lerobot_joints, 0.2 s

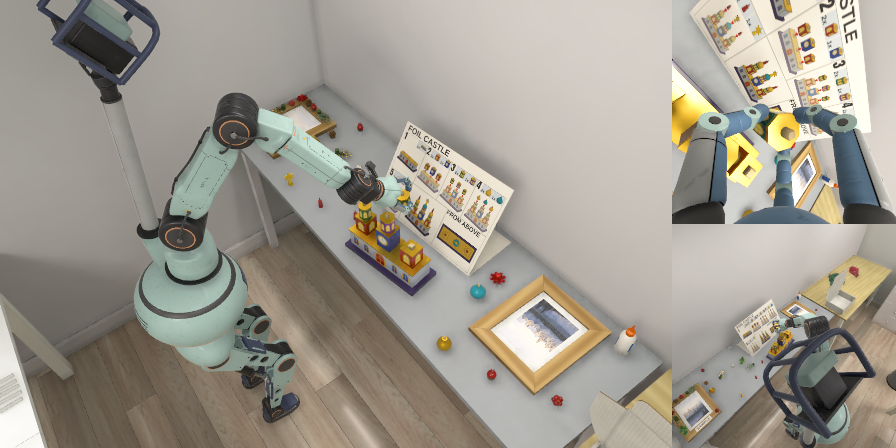R joints 33 23 109 -91 -30 121, 556 -230 255, 72 8 -69, 48 -78 40, 35, tips 0 -28 146, 17 10 145, -25 14 146. Torso joints 272. Base. Camera -157 -1135 1474, 30 58 -75, 82 -56 -10
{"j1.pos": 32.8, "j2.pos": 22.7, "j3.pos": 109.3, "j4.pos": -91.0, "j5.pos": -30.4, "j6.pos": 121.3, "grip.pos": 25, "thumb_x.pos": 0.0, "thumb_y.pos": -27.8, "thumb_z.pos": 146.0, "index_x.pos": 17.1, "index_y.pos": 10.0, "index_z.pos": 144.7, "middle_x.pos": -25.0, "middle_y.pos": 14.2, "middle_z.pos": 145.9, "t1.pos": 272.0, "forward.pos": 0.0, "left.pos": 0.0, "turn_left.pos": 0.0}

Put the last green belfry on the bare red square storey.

{"j1.pos": 36.6, "j2.pos": 23.1, "j3.pos": 106.2, "j4.pos": -95.7, "j5.pos": -29.6, "j6.pos": 126.1, "grip.pos": 14, "thumb_x.pos": -1.0, "thumb_y.pos": -10.7, "thumb_z.pos": 139.0, "index_x.pos": 3.6, "index_y.pos": 1.0, "index_z.pos": 138.0, "middle_x.pos": -5.2, "middle_y.pos": -0.8, "middle_z.pos": 135.9, "t1.pos": 272.0, "forward.pos": 0.0, "left.pos": 0.0, "turn_left.pos": 0.0}
